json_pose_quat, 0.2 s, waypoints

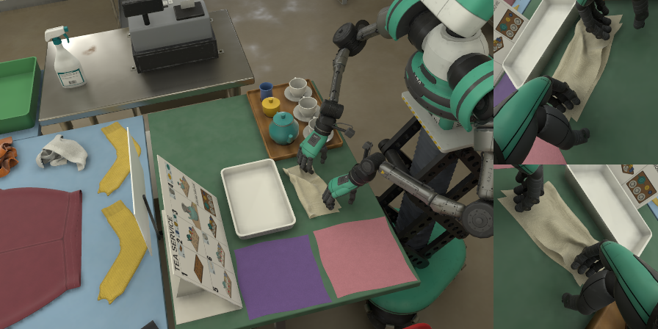R 372 -90 19, -14 -5 -99, 90 41 -14, 42, tips 15 18 124, 21 75 125, 4 75 125, -13 76 121, -28 78 109. L 344 83 19, -11 6 -99, -91 40 13, 42, tips 15 -18 125, 21 -75 125, 4 -75 125, -12 -76 121, -28 -78 109. Base. Camera 778 996 1282, -10 -67 -73, -97 22 -7
{"right": {"position": [0.372, -0.090, 0.019], "rotation": [0.045, -0.538, -0.840, 0.056], "gripper": 0.042, "thumb": [0.015, 0.018, 0.124], "index": [0.021, 0.075, 0.125], "middle": [0.004, 0.075, 0.125], "ring": [-0.013, 0.076, 0.121], "little": [-0.028, 0.078, 0.109]}, "left": {"position": [0.344, 0.083, 0.019], "rotation": [0.029, 0.543, -0.837, -0.058], "gripper": 0.042, "thumb": [0.015, -0.018, 0.125], "index": [0.021, -0.075, 0.125], "middle": [0.004, -0.075, 0.125], "ring": [-0.012, -0.076, 0.121], "little": [-0.028, -0.078, 0.109]}, "base": [0.000, 0.000, 0.000]}

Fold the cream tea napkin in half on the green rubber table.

{"right": {"position": [0.374, -0.095, 0.018], "rotation": [0.045, -0.539, -0.839, 0.058], "gripper": 0.043, "index": [0.022, 0.076, 0.125], "middle": [0.004, 0.076, 0.126], "ring": [-0.012, 0.076, 0.122], "little": [-0.028, 0.077, 0.109]}, "left": {"position": [0.340, 0.079, 0.018], "rotation": [0.031, 0.543, -0.837, -0.060], "gripper": 0.041, "thumb": [0.015, -0.019, 0.125], "index": [0.022, -0.075, 0.125], "middle": [0.005, -0.075, 0.125], "ring": [-0.012, -0.075, 0.122]}}
